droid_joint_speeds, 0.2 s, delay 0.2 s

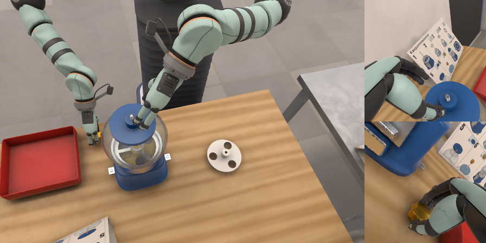R joints 16 55 -44 96 32 -51 69, 437 -330 22, 0 0 -100, 100 -4 0, 29, tips 13 19 105, 18 60 105, 3 60 105. L joints 77 7 -43 64 72 -76 72, 559 -165 354, -15 -43 -89, -95 33 0, 52, tips 13 -7 105, 18 -72 105, 4 -72 105. Torso joints 317. Camera 862 -159 825, -48 14 -86, 15 99 8

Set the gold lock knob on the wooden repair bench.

[0.00, 0.00, 0.00, 0.00, 0.00, 0.00, 0.00, 0.59, -0.002, -0.010, 0.000, 0.001, 0.015, 0.001, -0.001, 0.014, 0.001, -0.11, -0.17, -0.11, -0.16, -0.23, 0.25, -0.06, 0.48, 0.000, -0.013, 0.000, 0.000, 0.012, 0.000, 0.000, 0.013, 0.000, 0.000]
